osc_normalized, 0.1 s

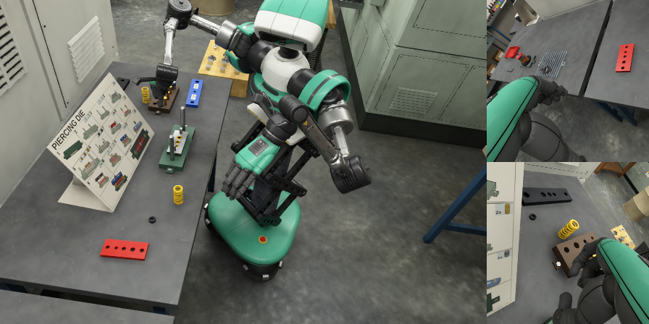R 413 -290 1005, 0 0 -100, -21 -98 0, 13, tips 17 27 105, 18 66 105, 6 44 73, -10 40 65, -21 39 58. L 500 339 1189, 0 0 -100, -100 0 0, 96, tips 15 12 123, 21 -106 124, 4 -106 125, -13 -107 122, -28 -104 102. Base. Camera 930 758 1849, -50 -50 -70, -78 62 11

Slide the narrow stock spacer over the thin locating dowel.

[0.025, -0.081, 0.013, 0.000, -0.002, -0.103, 0.70, -0.004, -0.043, 0.019, -0.008, 0.056, 0.022, 0.001, -0.001, 0.007, 0.000, -0.001, 0.008, 0.000, 0.000, 0.008, 0.000, 0.000, 0.000, 0.000, 0.000, 0.000, -1.00, 0.000, 0.000, 0.000, 0.000, 0.000, 0.000, 0.000, 0.000, 0.000, 0.000, 0.000, 0.000, 0.000, 0.000, 0.000, 0.000, 0.000, 0.000]
